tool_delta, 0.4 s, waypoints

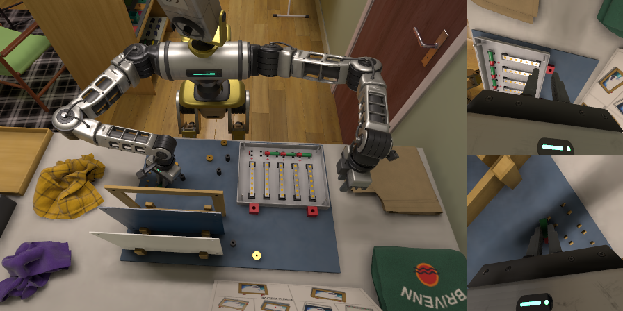R -260 896 430, -24 97 -10, -83 -15 53, 12. L 322 733 348, 0 100 0, -6 0 -100, 26. Base. Camera 1726, 0 86 52, 100 0 0

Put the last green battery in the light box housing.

R480484451503498485488 L500500500 B500500500
